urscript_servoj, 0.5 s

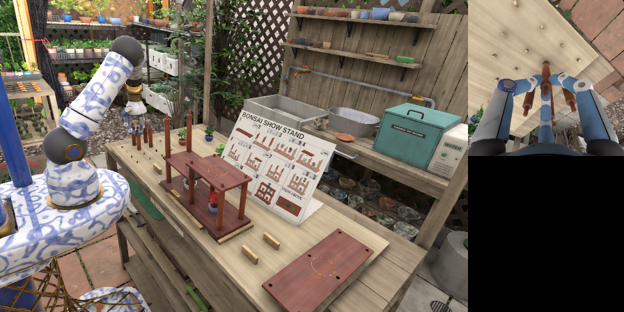R joints -9 40 50 97 -35 60 -26, 403 336 113, 0 0 -100, -13 99 0, 13, tips 0 -14 145, 12 7 146, -13 7 145. Torso joints 580. Base. Camera -54 -847 640, 60 66 -46, 77 -64 8
servoj([-0.1621, 0.7014, 0.8740, 1.6971, -0.6164, 1.0412, -0.4592])
rq_move(232)
set_thumb([0.000, -0.014, 0.145])
set_index([0.012, 0.007, 0.146])
set_middle([-0.013, 0.007, 0.145])
set_torso([0.580])
set_base([0.000, 0.000, 0.0000])

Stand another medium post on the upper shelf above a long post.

servoj([-0.1361, 0.6579, 0.9015, 1.6917, -0.5800, 1.0808, -0.4851])
rq_move(254)
set_thumb([0.000, 0.000, 0.138])
set_index([-0.006, -0.004, 0.133])
set_middle([0.005, -0.003, 0.134])
set_base([0.000, 0.000, -0.0003])
